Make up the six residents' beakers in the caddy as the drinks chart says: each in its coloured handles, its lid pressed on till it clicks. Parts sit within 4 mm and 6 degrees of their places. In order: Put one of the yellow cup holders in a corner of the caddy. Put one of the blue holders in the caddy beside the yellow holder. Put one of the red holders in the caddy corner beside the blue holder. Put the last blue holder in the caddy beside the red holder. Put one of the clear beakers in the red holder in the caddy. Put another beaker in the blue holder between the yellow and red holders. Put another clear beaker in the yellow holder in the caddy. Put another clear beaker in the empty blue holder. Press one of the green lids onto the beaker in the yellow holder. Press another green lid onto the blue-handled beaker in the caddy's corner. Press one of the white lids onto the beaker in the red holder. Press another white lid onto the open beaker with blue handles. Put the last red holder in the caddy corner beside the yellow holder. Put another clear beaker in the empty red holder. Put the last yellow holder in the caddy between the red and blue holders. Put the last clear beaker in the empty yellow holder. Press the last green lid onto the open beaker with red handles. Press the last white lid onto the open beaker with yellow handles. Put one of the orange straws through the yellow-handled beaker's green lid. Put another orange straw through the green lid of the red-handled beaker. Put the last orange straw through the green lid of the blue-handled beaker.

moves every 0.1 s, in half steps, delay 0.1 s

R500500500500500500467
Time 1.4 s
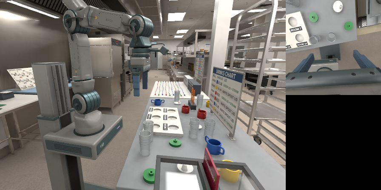C515 R497533387500600499474500403110e424462433

R510506495
R527518490
R547532481
R565542472
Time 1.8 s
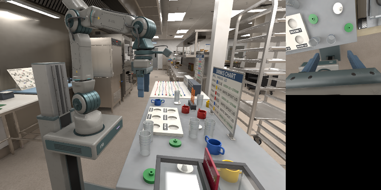C515 R501536385500600500474500403077e426462431

R577550468
R582554466500502500500
R582554466
R582554466
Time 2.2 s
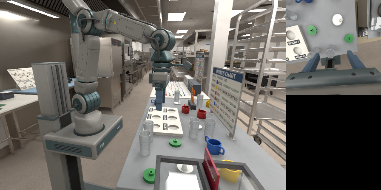C515 R520548377499600500473500404077e448466420

R583554464
R583554464
R584554466501502498500
R584554466
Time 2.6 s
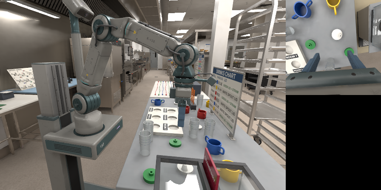C515 R539560370499600500473500404077e466474411

R582554466
R582552466
R582552466
R583554464
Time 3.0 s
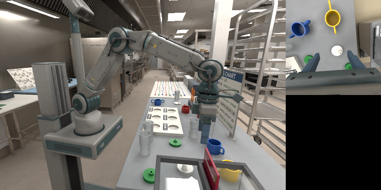C515 R557571363500600500472500404077e483488403

R580556465
R577556468498502499500
R562552475
R540546482
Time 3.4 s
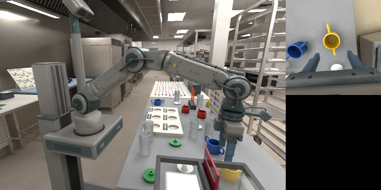C515 R573583356499600500472500404077e497508396

R520528490501500498500
R508510496
R501500498
hold
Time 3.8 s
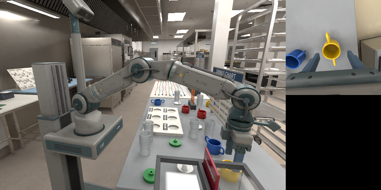C515 R576587355500600500472500404077e499512395

hold
R501508504
R505520510
R505532510
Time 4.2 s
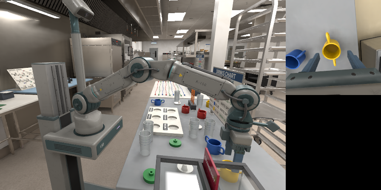C515 R576588355500600500472500404077e499512395

R502540505
R500538500
R500530500
R500520500
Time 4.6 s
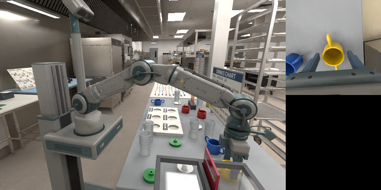C515 R576596356500600500472500404077e501515395

R500512500
hold
hold
R498500499498500499477
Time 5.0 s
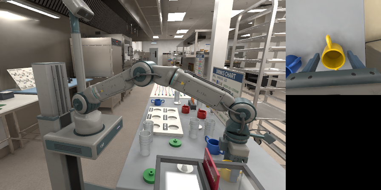C515 R576598356500600500472500404077e501516395

hold
R500500500500500500500
hold
hold
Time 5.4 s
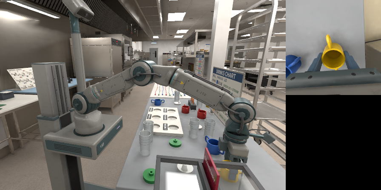C515 R576598356500600500472500404057e501515395

R495488507500498500496
R490472518500496500500
R477460536500488500500
R462456559500478500500
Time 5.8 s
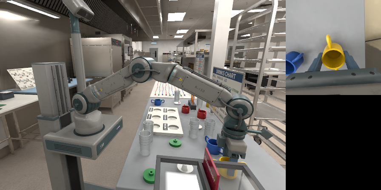C515 R574594360500600500476500403056e498509397

R452456574500468500500
R447458579500460500500
R443466582502456501500
R443476584501454503500
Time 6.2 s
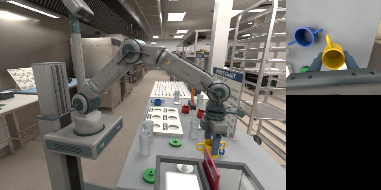C515 R564586375501600500500500400056e490495404

R444486586499452502500
R443492588500450500500
R441496587502448501500
R442500586502446501500
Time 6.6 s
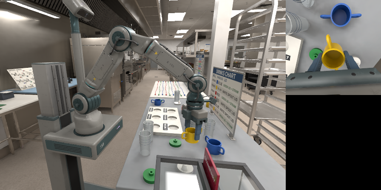C515 R551583394501600500537499407056e479482411

R444502586500448500500
R441502587500448500500
R441502587500448500500
R441504587502452501500
